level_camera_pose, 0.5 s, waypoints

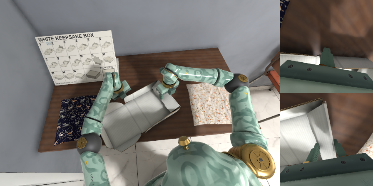R 130 712 393, 0 100 -1, 85 0 52, 45. L -107 737 399, 18 98 11, 84 -21 51, 0. Base. Camera 764, -2 87 50, 100 2 0
R533678348500600499585500552045 L473684350518598511584479551000 B500500500

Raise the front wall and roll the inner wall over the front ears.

R533681349500600499585500552035
